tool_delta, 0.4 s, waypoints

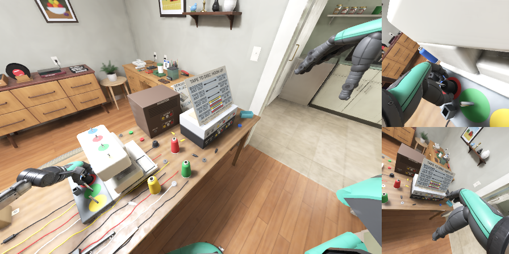R 312 110 304, -3 99 14, -27 -14 95, 96, tips 15 -12 123, 21 106 124, 4 106 125, -13 107 122, -28 104 102. L -503 595 310, 0 100 -1, 23 -1 -97, 44, tips 15 -17 125, 23 -76 125, 6 -76 125, -10 -40 62, -21 -39 57. Base. Head -15 38. Camera 655, 1 65 76, 100 -1 0

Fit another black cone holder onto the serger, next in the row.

R500500500 L501501425500500500501t500501500m500501500r500500503l500500502
